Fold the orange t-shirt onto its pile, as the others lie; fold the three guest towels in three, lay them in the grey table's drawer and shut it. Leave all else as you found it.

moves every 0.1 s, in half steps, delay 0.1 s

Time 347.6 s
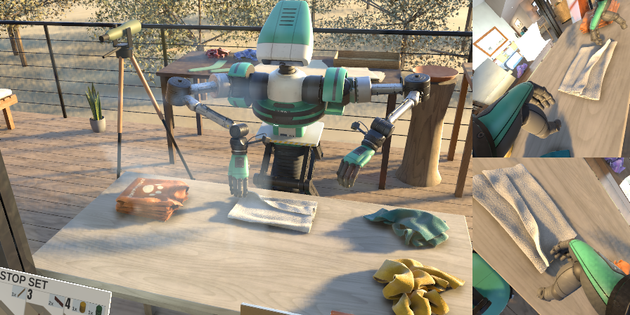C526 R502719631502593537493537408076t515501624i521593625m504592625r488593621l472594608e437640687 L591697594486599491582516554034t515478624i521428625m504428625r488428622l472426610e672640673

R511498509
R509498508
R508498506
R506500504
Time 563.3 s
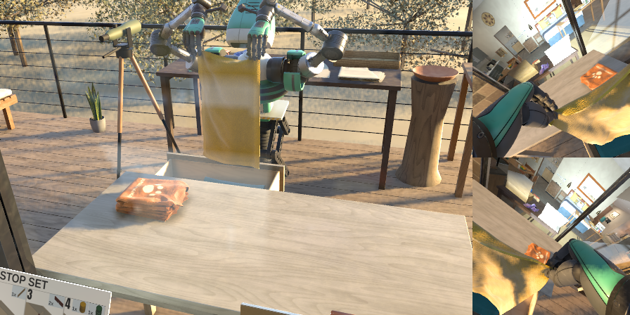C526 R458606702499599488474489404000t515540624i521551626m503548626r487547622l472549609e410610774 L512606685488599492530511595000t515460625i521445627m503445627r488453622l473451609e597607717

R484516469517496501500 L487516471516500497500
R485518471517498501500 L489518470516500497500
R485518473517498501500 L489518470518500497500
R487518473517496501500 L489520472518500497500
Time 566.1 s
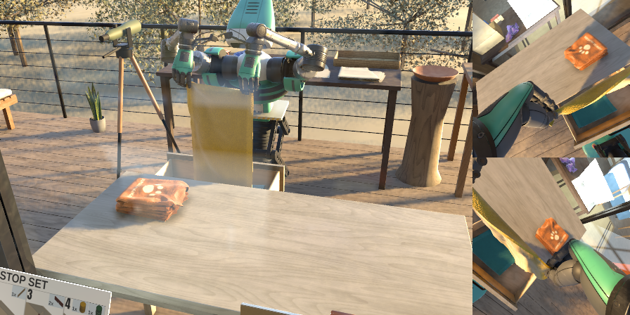C526 R449631681492592538487537408000t515540624i521551626m503548626r487547622l472549609e425615754 L505631663498592539529463588000t515460625i521445627m503445627r488453622l473451609e577616707

hold
hold
hold
hold
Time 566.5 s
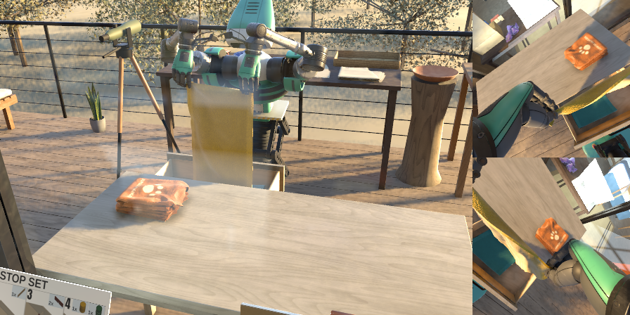C526 R449631681492592538487537408000t515540624i521551626m503548626r487547622l472549609e425615754 L505631663498592539529463588000t515460625i521445627m503445627r488453622l473451609e577616707

hold
hold
hold
hold
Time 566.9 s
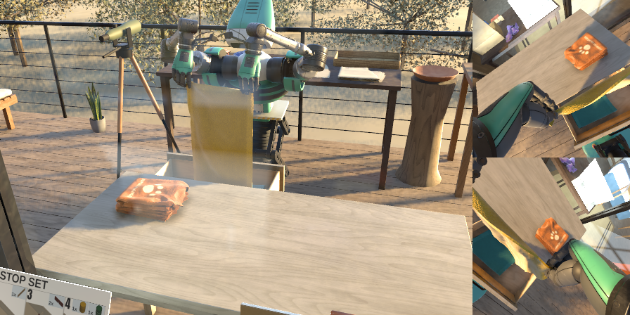C526 R449631681492592538487537408000t515540624i521551626m503548626r487547622l472549609e425615754 L505631663498592539529463588000t515460625i521445627m503445627r488453622l473451609e577616707

hold
hold
hold
hold
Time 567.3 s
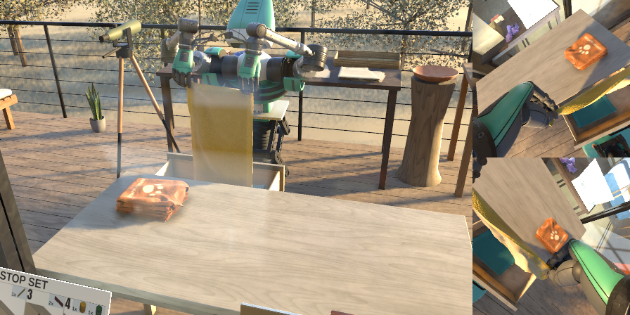C526 R449631681492592538487537408000t515540624i521551626m503548626r487547622l472549609e425615754 L505631663498592539529463588000t515460625i521445627m503445627r488453622l473451609e577616707

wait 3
R501500497502498499500 L502500499502498499500
R500502494502496499500 L502502499
R500504487502496499500 L503504497502496499500e506496505
R501506483500494500500 L505506496502494499500
R502508485500492500500 L506508498502492499500
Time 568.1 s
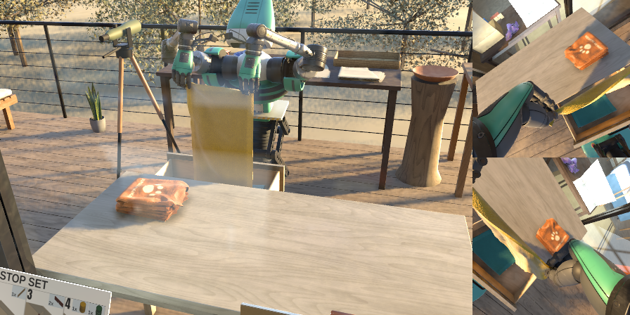C526 R449632679491591539489538408000t515540624i521551626m503548626r487547622l472549609e427615752 L505632662498592540526462589000t515460625i521445627m503445627r488453622l473451609e578615707

R502512487503492501500 L506514500502492499500
R501516491503492501500 L505516503502492499500
R501520497502492499500 L502518506502494499500
R501522502502494499500 L503520510502496499500
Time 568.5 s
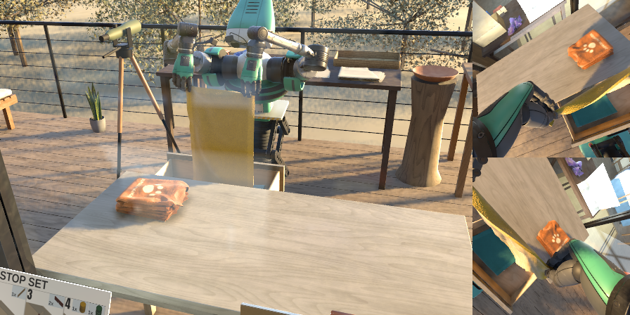C526 R449635677488591540494539408000t515540624i521551626m503548626r487547622l472549609e428616751 L506635662496591541522461589000t515460625i521445627m503445627r488453622l473451609e579616707

R501522504504496499500 L504520511504496499500
R502518506504498499500 L504516513504498499500
R502516508506500500500 L504514513506500498500
R504514513506502500500 L505512515506502500500
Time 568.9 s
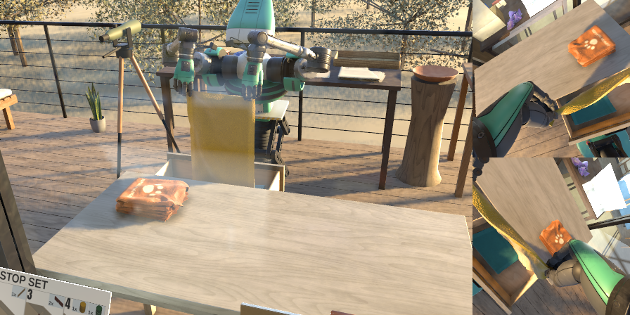C526 R449640678488590542497542409000t515540624i521551626m503548626r487547622l472549609e426619751 L507639665495590543519458589000t514460625i521445627m503445627r488453622l473451609e582619706

R506512519506502500500 L505512517506502500500
R508508525506502500500 L508510519506502498500
R508508527506502498500 L507510521506502498500
R508508527506502498500e488490514 L506510519508502498500
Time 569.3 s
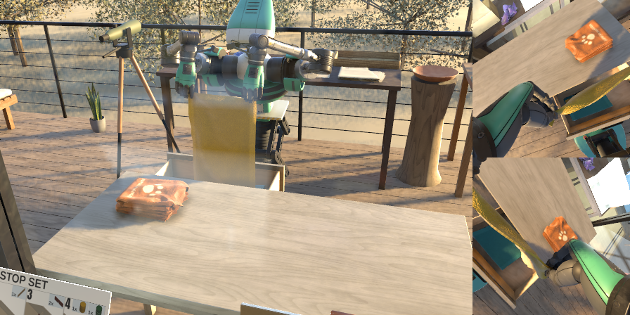C526 R450642681488588546496546411000t515540624i521551626m503548626r487547622l472549609e424620752 L508642668496588547520455587000t514460625i521445627m503445627r488453622l473451609e584620706

R508510525506502500500e492482515 L506510519508502498500
R507510523506502500500 L505510517506502498500
R507512521506502500500 L505512517506502498500
R506512519506502498500 L505512515506502498500
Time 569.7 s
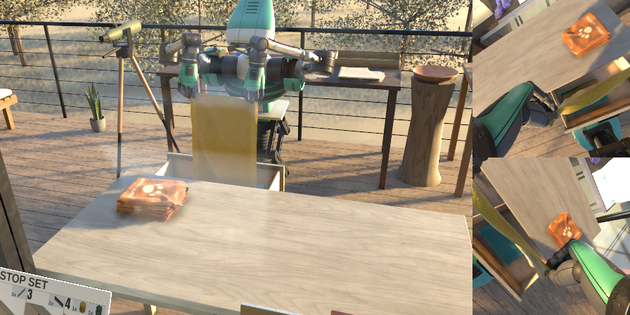C526 R452645687489586550495550414000t515540624i521551626m503548626r487547622l472549609e421618755 L509644673498586551521450584000t515460625i521445627m503445627r488453622l473451609e586622706

R506512519506502498500e492496509 L505514515506502498500
R506514519506502500500e495490510 L507514515506502498500
R506514519506502500500e496492508 L507514517506502498500
R508516519506502498500 L505516515506502500500
